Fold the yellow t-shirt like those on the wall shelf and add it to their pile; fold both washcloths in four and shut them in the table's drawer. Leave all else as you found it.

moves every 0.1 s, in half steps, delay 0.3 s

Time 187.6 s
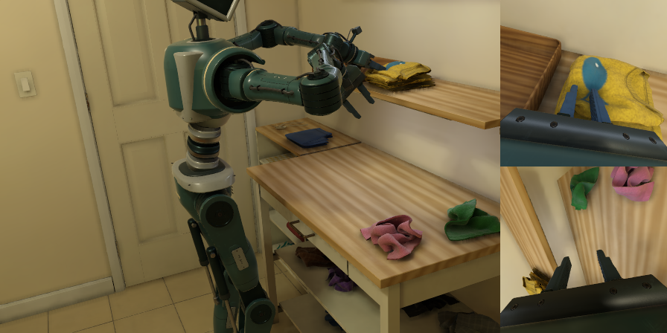C519 R576592626558578521427562473049e534559541 L608579705581550530535500406024e513543745

L498474499
L497466501
L495462502
L491466501496498500500
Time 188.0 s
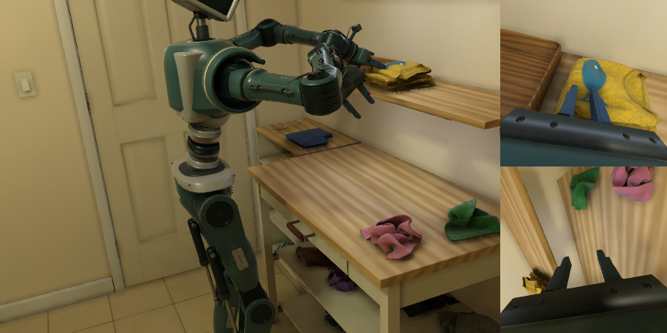C519 R576592626558578521426562473049e534559541 L608576705581550530534500406024e513542745

L487472501492494499503
L479478505485490499500
L470482506480488497500
L462486509478486496500
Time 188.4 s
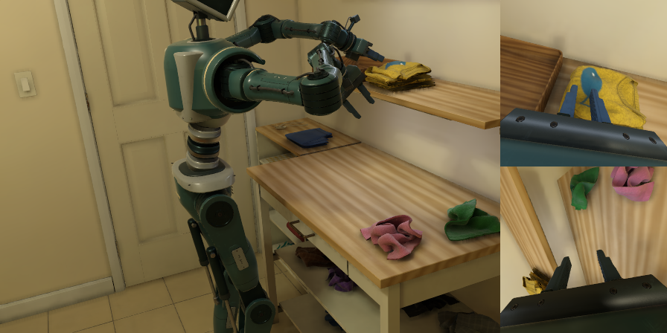C519 R576592626558578521427562473049e534559541 L606569705581551530535498407024e511539745

L456488514478486496500
L454490515480486497500
L449490515480486497500
L449492515477486498503
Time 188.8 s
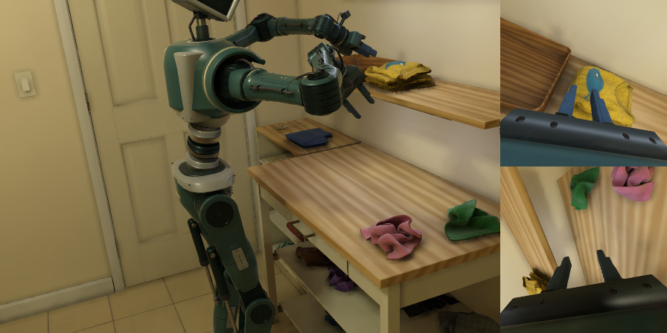C519 R576592626558578521427562473049e534559541 L599565707579553530544483412027e509538749

L451494516477486498500
L453498517478486496500
L456500515480484497500
L461502513481484499500
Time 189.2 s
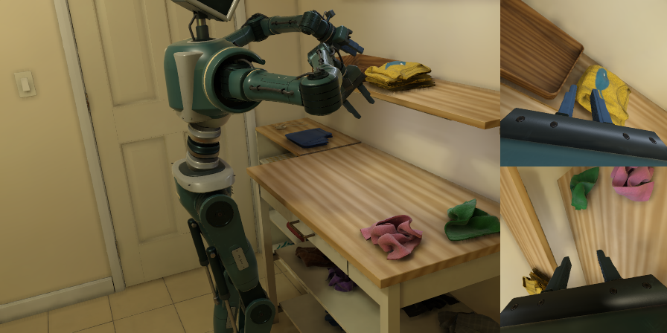C519 R576592626558578521427562473049e534559541 L588563710578556529552468421030e504538756

L463502512480484501503
L463504512480482503500e484498515
L463506514480482501500
L463508514480484501500
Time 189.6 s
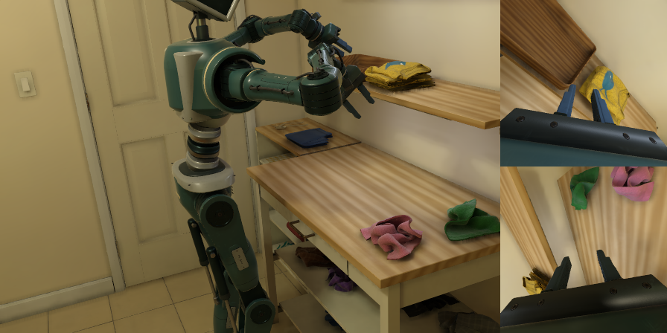C519 R576592626558578521427562473049e534559541 L579563714575559529560456433033e499539762

L465510515480484501500
L465510513480482501500
L465514513480482503503
L465514515480484501500
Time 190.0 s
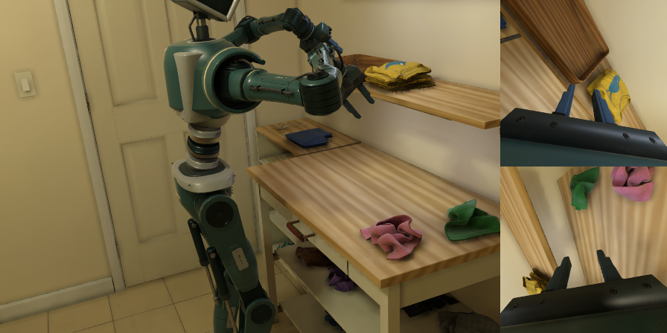C519 R576592626558578521427562473049e534559541 L571564717571564529568447449033e495540766

L465516515480484501500
L467520513480482501500
L467522513480482501503
L470520512480484501500
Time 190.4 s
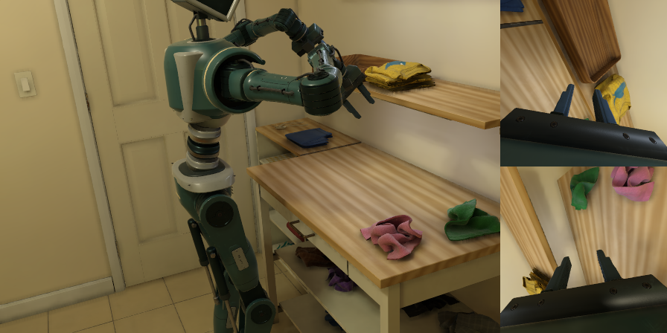C519 R576592626558578521427562473049e534559541 L563567720567569527574441467036e491543770

L472522513482486502500
L474520512484486503500
L478518509487488501500
L483516506489490500500
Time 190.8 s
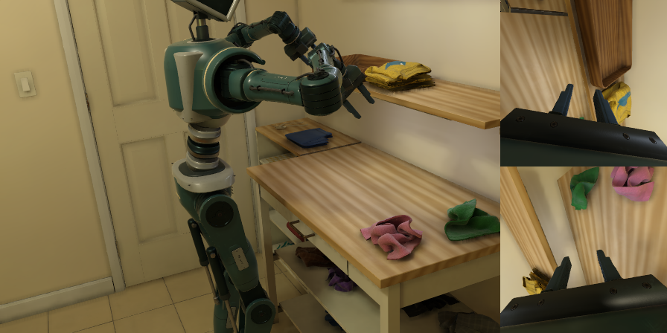C519 R576592626558578521427562473049e534559541 L556571723563573525577438486039e486546774

L487512506491494501500
L492508505495496502500
L495506502497496501500
L497504501498498499500
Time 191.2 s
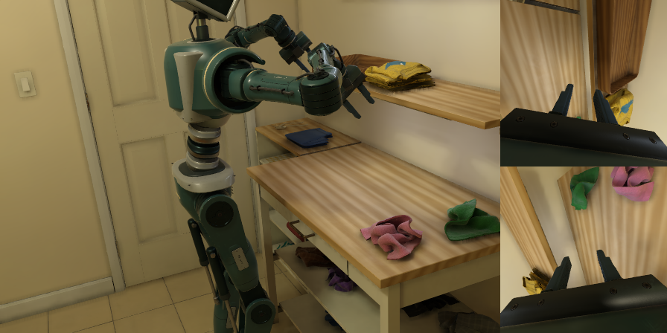C519 R576592626558578521427562473049e534559541 L551575724561576523578438498039e483549776

hold
hold
hold
B500499500
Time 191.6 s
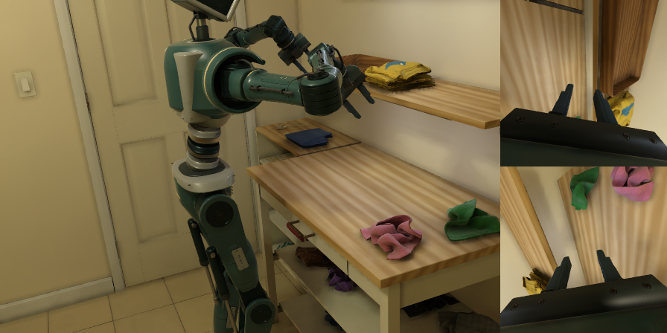C519 R576592626558578521426562473049e534559541 L550576725560577522579438502039e481550777

B500495500
B500490500
B499484500
B499479500
B499474500
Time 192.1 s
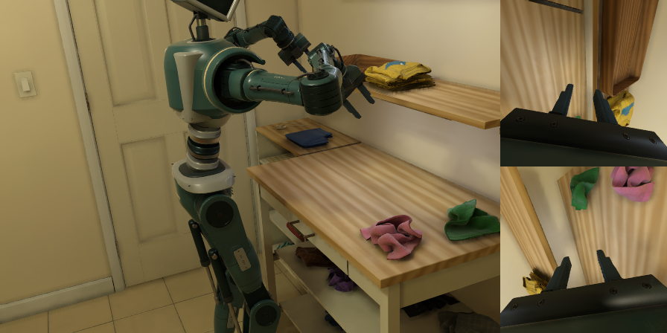C519 R576591625559578521427562473049e535559540 L550576725560577522579438501039e481550777

B499471499
B499468499
B499466500
B499465500
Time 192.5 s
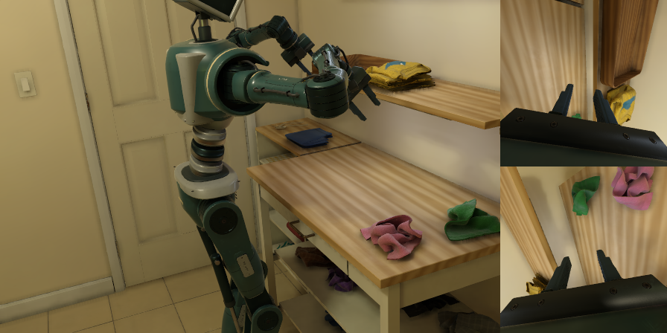C519 R579591617559578521427562473049e538559532 L553576716560577522579438501039e484550768

B499465499
B499465499
B499466500
B499467500
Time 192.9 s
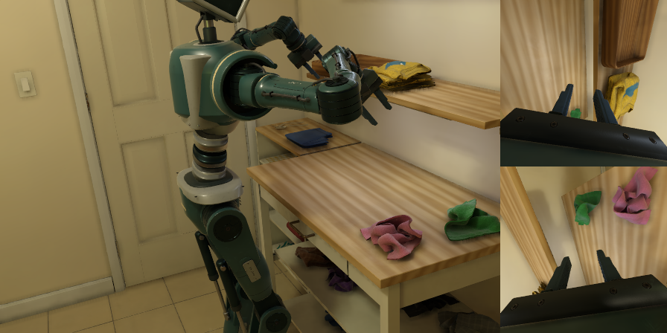C519 R584592603559578521426562473049e542559517 L558576702560577522579438501039e489550754

B499470500
B499474500
B500478500
B500483499
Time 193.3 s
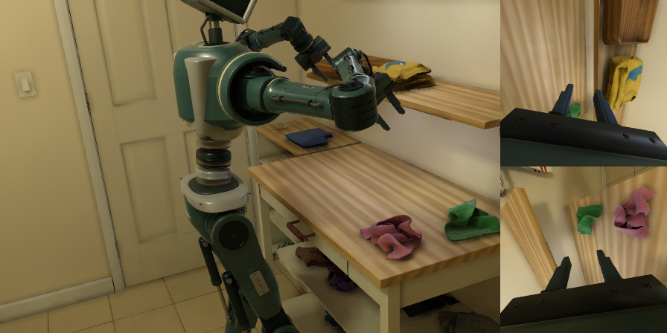C519 R589592588559578521426562473049e547559503 L563576687560577522579438501039e494550740

B500488499
B499493500
hold
hold
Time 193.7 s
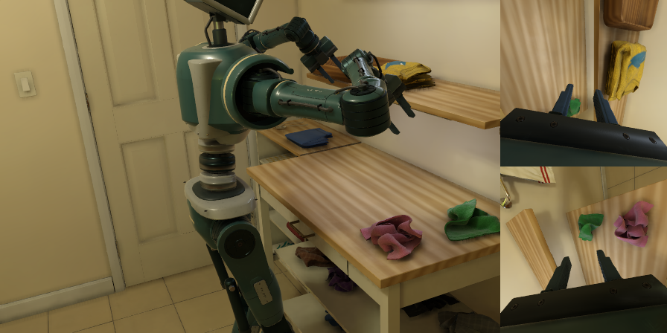C519 R592592578559578521426562473049e550559493 L567576678560577522579438501039e498550730

hold
hold
hold
hold
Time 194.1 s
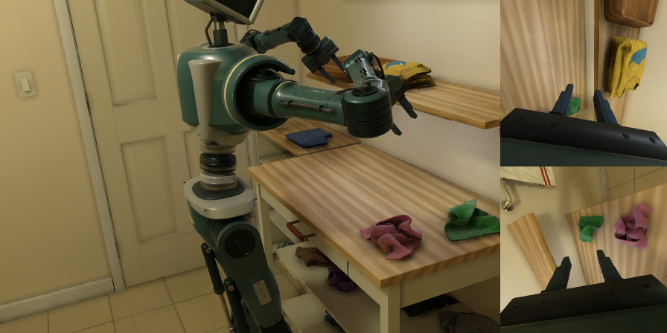C519 R592592577559578521426562473049e550559492 L567576676560577522579438501039e498550729

hold
E497505
E485525
E468553
E456572
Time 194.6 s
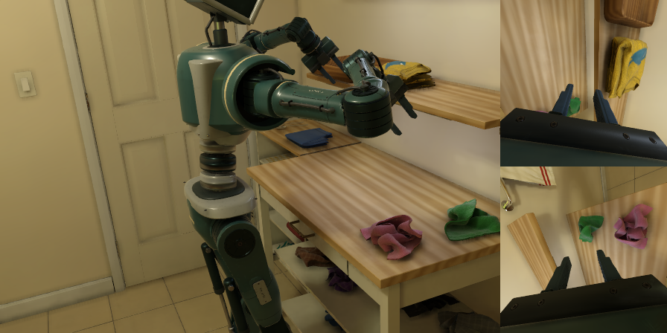C519 R592592577559578521426562473049e550559492 L567576676560577522579438501039e498550729

E457571
E471549
hold
hold
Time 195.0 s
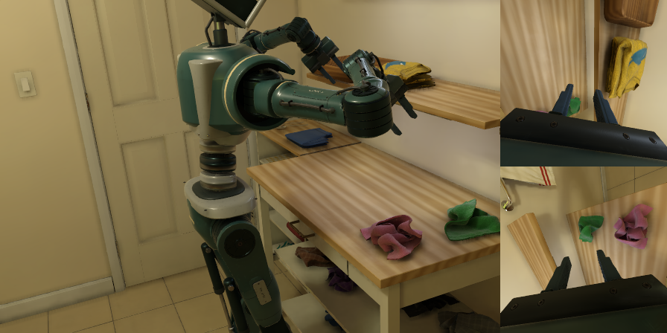C519 R592592577559578521426562473049e550559492 L567576676560577522579438501039e498550729

hold
hold
hold
hold
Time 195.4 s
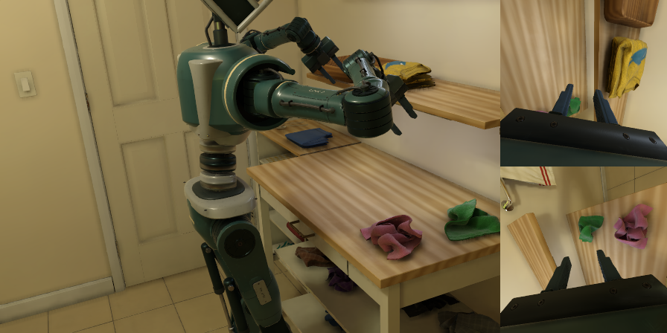C519 R592592577559578521426562473049e550559492 L567576676560577522579438501039e498550729

hold
R500506500e500506500 L500506500e500506500
R500518500e500518500 L500518500e500518500
R500532500e500532500 L500532500e500532500
R500544500e500540500 L500544500e500542500
R500552500e498544500 L500552500e500548500
R500550500e498546500 L500550500e500546500
